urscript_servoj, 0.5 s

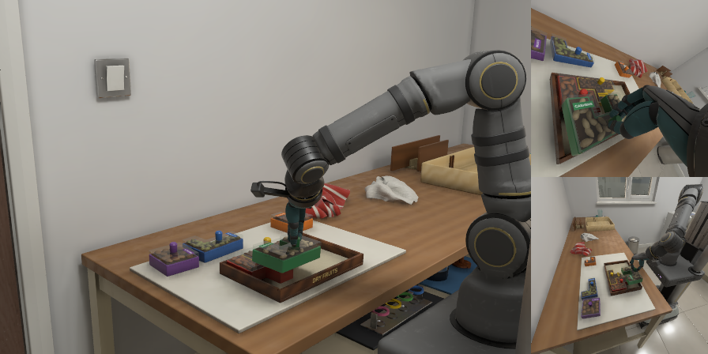R joints -5 5 38 118 -47 68 119, 398 149 113, 8 1 -100, 61 -79 4, 6, tips 13 30 104, 20 47 105, 5 52 105. Torso joints 448. Base. Camera -282 884 498, 70 -67 -25, -69 -72 1
servoj([-0.0831, 0.0817, 0.6661, 2.0519, -0.8168, 1.1819, 2.0697])
rq_move(235)
set_thumb([0.013, 0.030, 0.104])
set_index([0.020, 0.047, 0.105])
set_middle([0.005, 0.052, 0.105])
set_torso([0.448])
set_base([0.000, 0.000, 0.0000])

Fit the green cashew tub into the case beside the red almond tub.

servoj([0.0244, 0.1199, 0.7883, 2.0481, -0.8399, 1.2231, 2.1325])
rq_move(255)
set_thumb([0.013, 0.044, 0.099])
set_index([0.019, 0.043, 0.103])
set_middle([0.005, 0.042, 0.101])
set_base([0.000, 0.000, 0.0001])
